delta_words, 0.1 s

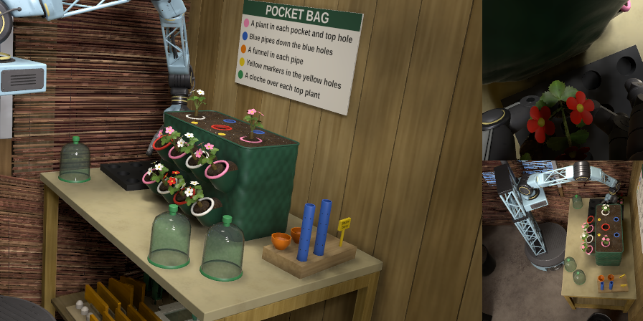R -172 567 2049, 6 95 -32, -99 1 -16, 7, tips 0 -18 157, 30 100 174, 0 13 160, -30 98 174. Camera 682, 3 27 96, 99 -11 0

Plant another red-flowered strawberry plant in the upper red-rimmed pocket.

R left 27 up 49 near 13 tipaway 3 cw 4 close 7t500503498i500499501m500495497r500497502
